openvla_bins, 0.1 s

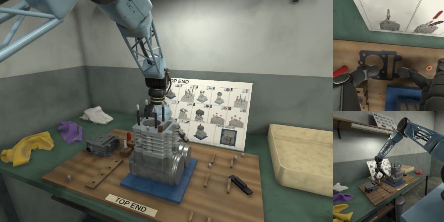R -42 128 835, -3 93 37, 94 15 -31, 42, tips 0 -34 158, 30 124 157, 0 31 160, -30 125 157. Base. Camera 442, -1 -94 -35

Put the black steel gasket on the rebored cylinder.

129 131 129 128 129 128 70 128 128 128 128 128 128 128 128 128 128 128 128 128 128 128
